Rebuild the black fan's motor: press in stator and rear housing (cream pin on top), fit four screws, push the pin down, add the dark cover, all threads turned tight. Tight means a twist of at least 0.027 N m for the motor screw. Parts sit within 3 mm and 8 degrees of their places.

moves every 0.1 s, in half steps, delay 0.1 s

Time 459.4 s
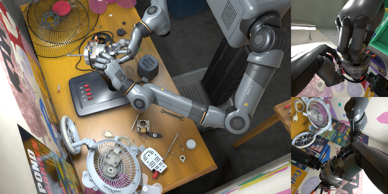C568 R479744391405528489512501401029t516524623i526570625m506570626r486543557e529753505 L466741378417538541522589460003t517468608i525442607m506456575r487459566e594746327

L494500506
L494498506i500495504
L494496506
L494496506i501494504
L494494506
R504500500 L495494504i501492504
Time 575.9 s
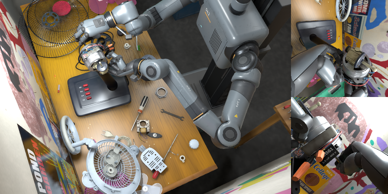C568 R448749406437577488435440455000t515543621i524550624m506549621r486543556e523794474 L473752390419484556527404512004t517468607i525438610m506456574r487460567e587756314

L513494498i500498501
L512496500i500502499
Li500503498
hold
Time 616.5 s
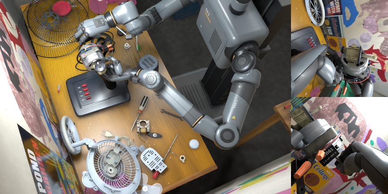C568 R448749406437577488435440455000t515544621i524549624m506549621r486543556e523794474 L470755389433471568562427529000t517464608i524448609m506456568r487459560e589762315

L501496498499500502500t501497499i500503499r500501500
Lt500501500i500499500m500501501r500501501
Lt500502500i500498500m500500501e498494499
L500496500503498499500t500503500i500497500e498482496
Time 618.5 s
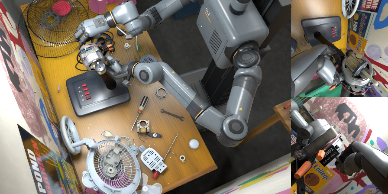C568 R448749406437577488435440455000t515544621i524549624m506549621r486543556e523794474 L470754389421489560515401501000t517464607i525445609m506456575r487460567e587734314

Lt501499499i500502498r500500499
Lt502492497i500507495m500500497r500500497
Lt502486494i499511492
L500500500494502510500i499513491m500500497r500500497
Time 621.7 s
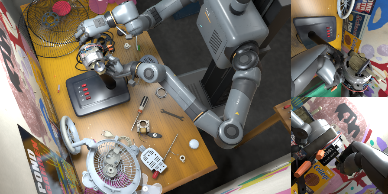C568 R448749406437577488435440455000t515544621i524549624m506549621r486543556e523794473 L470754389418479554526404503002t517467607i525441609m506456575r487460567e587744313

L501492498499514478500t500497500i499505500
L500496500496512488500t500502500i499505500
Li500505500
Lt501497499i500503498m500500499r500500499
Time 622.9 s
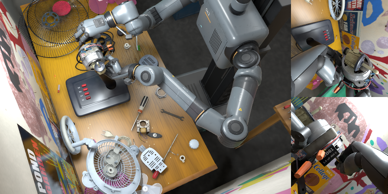C568 R448749406437577488435440455000t515544621i524549624m506549621r486543556e523794473 L470754389427480565540410516000t517464607i524447609m506456568r487460560e588745313

L497502498481502540500m500500497r500499498
L497500498483500536500
L499500497488500523500i499515489m500499498r500499499
hold
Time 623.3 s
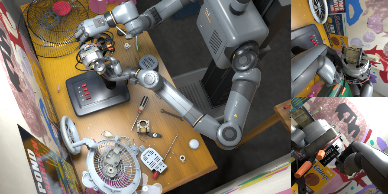C568 R448749406437577488435440455000t515544621i524549624m506549621r486543556e523794473 L469755389434470569561426527000t518464608i524448609m506456565r487459558e589759314

Lt502483490r500499499
hold
Lt501487493i499511492
Lt501495498i500504498
L498496499499500502500t500501500i500499500r500501501
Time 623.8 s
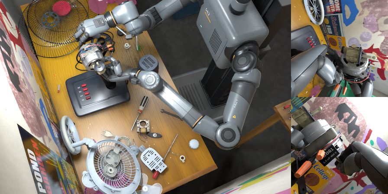C568 R448749406437577488435440455000t515544621i524550624m506549621r486543556e523794473 L469755389435470570563427527000t518464608i524448609m506455564r487458557e589760314

Lt500502500
L501496498501500498500t500503500i500497500
L503496499519494481500t500503500i500496500
Rt506529485 L504496500538490460500t500505500i501492501m500500502r500500501
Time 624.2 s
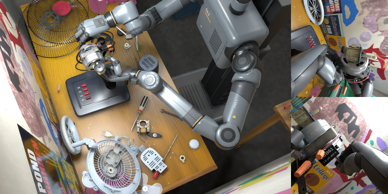C568 R448748406437577488435440455000t515544621i524550624m506549621r486543556e523794473 L469755389434470569561425526000t518466608i525446608m506455564r487459558e588758314

L508496502546486451500i501491501m500501505r500501505
L509496505542486453500t500501500m500502507r500501506e488454500
L507498504525490471500t499499500i500499500m500501507r500501506
Lm500500506r500500504
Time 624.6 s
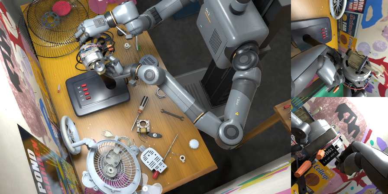C568 R448748406437577488435440455000t515544622i524550624m506549621r486543556e523794473 L470754389419475553532405504006t518470608i525437609m506457570r487460563e587749313

L501500498501500498500
L501498498
Lr500500501
L502498501499502497500t500498500i500503500
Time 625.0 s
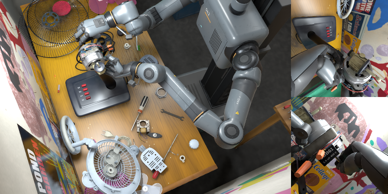C568 R448748406437577488435440455000t515544622i524550624m506549621r486543556e523794473 L470754389418476552529404503005t517469608i525439609m506456574r487460566e587749313

L500496500500508484500t500496500i499505500
L498494499500516472500t500496500i499505500e501404503
L498494499501516475500t500496500i499505500e497408510
L500494500497512486500t500497500i499505500
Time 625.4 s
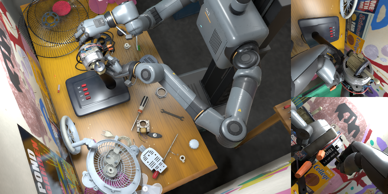C568 R448749406437577488435440455000t515544622i524550624m506549621r486543556e523794473 L469754389420487558517401501000t517465608i525444609m506456574r487460567e587734314

L500498500496508495500t500497500i499505499
Lt501500500i500501499
Lt501497498i499505497r500500499
Lt502490495i499511493m500500497r500500497
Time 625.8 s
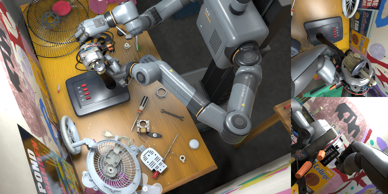C568 R448749406437577488435440455000t515544622i524550624m506549621r486543556e523794473 L470754389422491562514401502000t517463608i525446610m506456574r487460567e587732314

L500500500494500510500t503485491i499515489
L498502499487500525500t504484491i499515489m500500497r500500497
L499502497482502534500t504484491i499516488m500500497r500500497
L499502497480502537500m500500497r500500497
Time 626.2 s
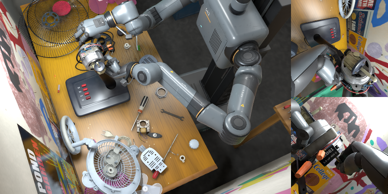C568 R448749406437577488435440455000t515544622i524550624m506549621r486543556e523794473 L469754389424486563525404508000t516463607i524447609m506456571r487460563e587737313

L498502499479502539500m500500497r500500497
L498502499479502539500
L497502498480502537500i499516489m500500497r500499497
L497500498480502537500
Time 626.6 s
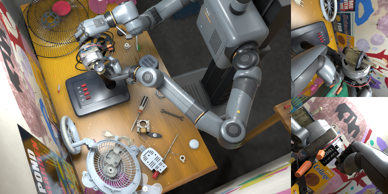C568 R448749406437577488435440455000t515544622i524550624m506549621r486543556e523794473 L469754389430475567550416521000t517463608i524447609m506456568r487460560e588751313

L498500499486500527500m500500497r500499498
L498498499494500513500
hold
Lt502483490m500499499r500499499
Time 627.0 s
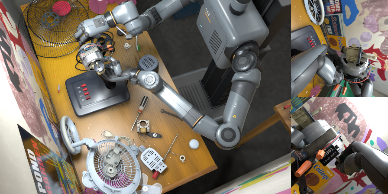C568 R448748406437577488435440455000t515544622i524550624m506549621r486543556e523794473 L469755389435470570563427527000t518464608i524447609m506456564r487459557e589759314

Lt502484491i499514491
Lt501493496i500507496
L500496500499500502500t500501500i500499500m500501501r500501501
hold
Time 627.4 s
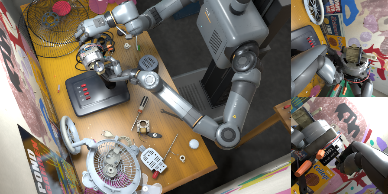C568 R448748406437577488435440455000t515544622i524550624m506549621r486543556e523794473 L469755389435470570563427527000t518464608i524447609m506456564r487458557e589759314

L501496498t500502500i500498500
L503496499513496487500t500503500i500497500
L504496500532492466500t500505500i500495500
L506496501544488454500i501491501m500500504r500501504
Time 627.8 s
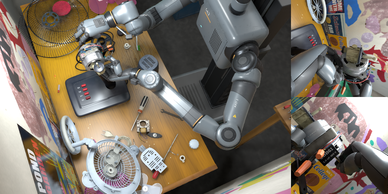C568 R448748406437577488435440455000t515544622i524550624m506549621r486543556e523794473 L469754389430470565554418520000t518467608i525444608m506456565r487459557e588755313

L508496502545484450500m500500506r500501505e492446498
L507498504532488463500t499500500i500497500m500500506r500501506
Lm500500506r500500505
L501500498502500497500i500501500r500500504
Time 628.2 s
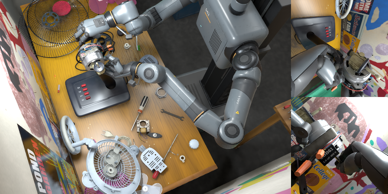C568 R448748406437577488435440455000t515544622i524550624m506549621r486543556e522794473 L470754389418476552530405503005t517469608i525438609m506457572r487460564e587748313

Li500501500
L503498499
Lt500499500i500501500m500500501
L500498500501506491500t500495500i499505500
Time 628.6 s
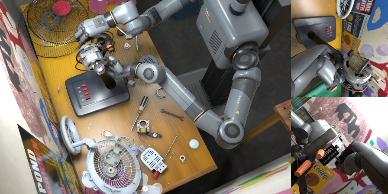C568 R448748406437577488435440455000t515544622i524550624m506549621r486543556e522794473 L470754389418476552530405503004t517468608i525439609m506457574r487460566e587747313

L497498501501514479500e501412503
L498494499502518473500i499505500
L499492497498516480500t500502500i499505500
L500496500496514491500i499505500
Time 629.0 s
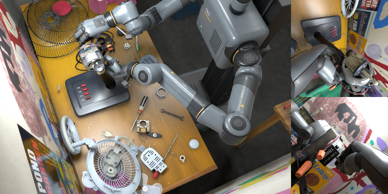C568 R448749406437577488435440455000t515544622i524550624m506549621r486543556e523794473 L469754389422488561515401500000t517464608i525445609m506457575r487460566e587731314

L500498500498508496500t501499500i500502499
Lt502493497i500505496m500500498r500500498
L500498500498500499500t502487494i499510492m500500497r500500497
L500498500497500501500t502486493i499513491m500500497r500500497
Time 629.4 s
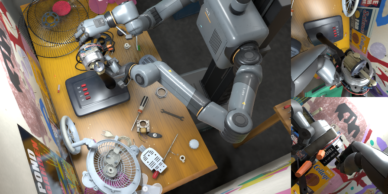C568 R448748406437577488435440455000t515544622i524550624m506549621r486543556e523794473 L469754389424490564514401501000t517464607i525447609m506457573r487460565e587729315

L500500500492500514500t503487494i499512491m500500497r500500497
L498502499485500528500i499512492m500500497r500500497
L499502497483502536500i499513491m500500497r500500497
L499502497482502538500t503486493i499514490m500500497r500500497
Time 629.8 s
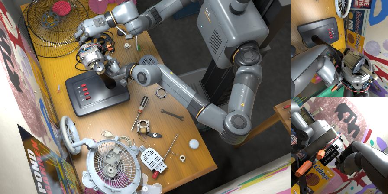C568 R448749406437577488435440455000t515544622i524550624m506549621r486543556e523794473 L469754389426484566530405510000t517463607i525446609m506457569r487460561e587735314

L498502499482502538500t504484492i499516489m500500497
L497502501482502538500m500500497r500499498
L496502500482502538500t503484491i499515489m500500497r500499498
L497500498482502538500
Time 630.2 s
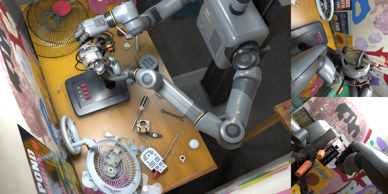C568 R448749406437577488434440455000t515544622i524550624m506549621r486543556e523794473 L469755390433473570555419521000t518464608i524447609m506456565r487459558e588751313

L497498498487500525500
L498498499m500499499r500499499
hold
hold
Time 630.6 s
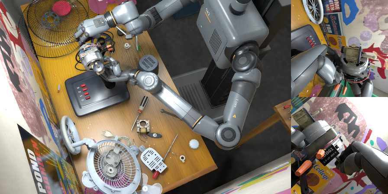C568 R448748406437577488435440455000t515544622i524550624m506549621r486543556e523794473 L469755389437470571563427525000t518464608i524447609m506456564r487458557e588758314

L500496500499500502500t501490495i499509495
L501496498498500503500t500499500i500501500
Lt500501500i500499500
L501496498504500498500t500502500i500498500
Rm500491495 L503496499520496479500t500503500i500497500
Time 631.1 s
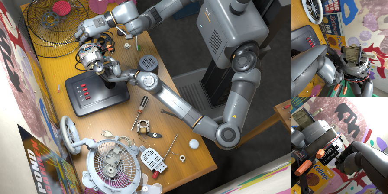C568 R448748406437577488435440455000t515544621i524550624m506549621r486543556e523794473 L469755389437470571564427526000t518464608i524447609m506456564r487458557e588758314

L506496501536490461500t500504500i500496500e493450496
L508496502543486452500t500504500i501492501m500501504r500501504
L507496504542486450500t500502500m500501507r500501505
L505498503526490469500i500497500m500501507r500501505
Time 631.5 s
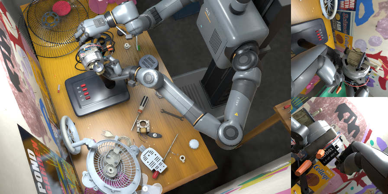C568 R448748406437577488435440455000t515544621i524550624m506549621r486543556e523794473 L469754389423473558539408508004t518468608i525440609m506456566r487459559e587747313

L504500500507496488500t499500500m500500506r500501506
Lm500499504
Lr500500503
Lm500500502r500500502
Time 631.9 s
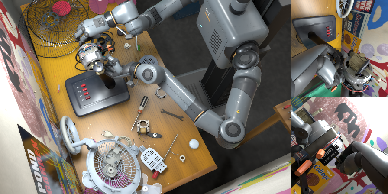C568 R448748406437577488435440455000t515544621i524550624m506549621r486543556e523794473 L469754389419477554529404502005t517469608i525439609m506456574r487460565e587745313

L500498500501502498500t500496500i500503500m500500501
L499496502502510485500t500495500i499505500
L498494499500516472500e497404510
L499492497498516476500t500497500i499505500e500406512
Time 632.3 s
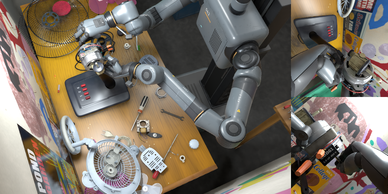C568 R448748406437577489435440455000t515544621i524550624m506549621r486543556e523794473 L469754389420482558522403500000t517465608i525442609m506456575r487460567e587735314

L500496500497512486500t500502500i499505500e498444511
L502498501497508493500i499505500
Lt501499499i500502498r500500499
Lt502492497i500505495m500500498r500500498
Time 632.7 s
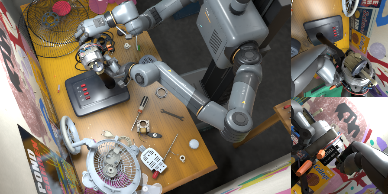C568 R448749406437577488435440455000t515544621i524550624m506549621r486543556e523794473 L469754389424490564513401501000t517465607i524447610m506456575r487460567e587728315

Lt502486494i499511492m500500497r500500497
L500500500494500510500t503484492i499514490m500500497r500500497
L498502499487500525500t503485492m500500497r500500497
L499504497482500534500t504484492i499516489m500500497r500500497
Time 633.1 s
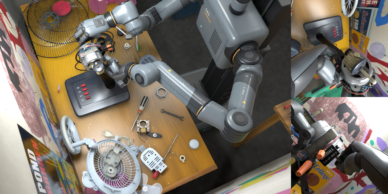C568 R448749406437577488434440455000t515544621i524550624m506549621r486543556e523794473 L469754389424488564519402504000t516463607i525446609m506456572r487460563e587730315

L499504497482502538500m500500497r500500497
L499504497482502538500m500500497r500500497
L498504499482502538500
L497502498480502537500t503484491m500500497r500499498
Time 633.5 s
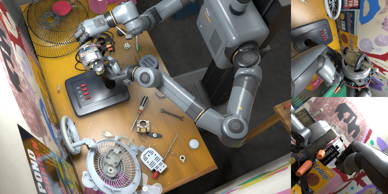C568 R448749406437577488434440455000t515544621i524550624m506549621r486543556e523794473 L469754389430477568544412516000t517463608i525446609m506456568r487460560e588745313

L497500498482502538500
L498500496487500529500m500500497r500499498
L498498496493500515500
hold
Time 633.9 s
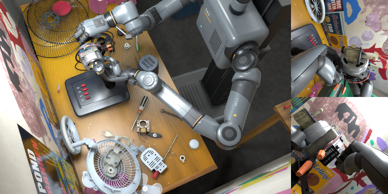C568 R448749406437577488435440455000t515544621i524550624m506549621r486543556e523794473 L469755389437470571563426525000t518463608i524447609m506456564r487459557e588757314

L498496499m500499499r500499499
Li499514490
Lt501492496i500507496
L499496497498498503500t500501500i500501500m500501501r500501501
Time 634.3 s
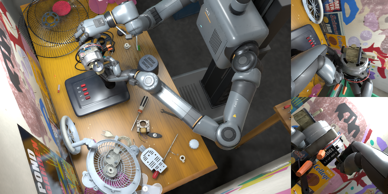C568 R448749406437577488435440455000t515544621i524550624m506549621r486543556e523794473 L469755389437470572563427525000t518463608i524447609m506455563r486458556e588757314

Li500499500
L499496497499500502500t500502500i500498500
L501496498512498488500t500503500i500496500
L503496499531492468500t500504500i500495501
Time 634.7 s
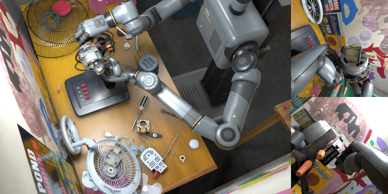C568 R448748406437577488435440455000t515544621i524550624m506549621r486543556e523794473 L469755389437469571563427525000t518465608i525446608m506456564r487459557e588757314

L506494501543488452500t500504500i501491501m500500504r500501504e493438496
L508494502544484447500t500502500i501492501m500500506r500501505
L508498502531488460500i501494500m500501507r500501506
L504500500513494482500i500500499m500500506r500500505
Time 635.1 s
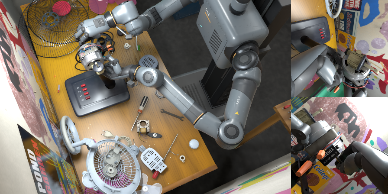C568 R448749406437577488435440455000t515544621i524550624m506549621r486543556e523794473 L469754389421475556534406505006t518469608i525437609m506456569r487460561e587745313

L503500499i500502500m500500504r500500504
L503498499500500500500
Lm500500501
L500498500500502496500t500496500i500504500
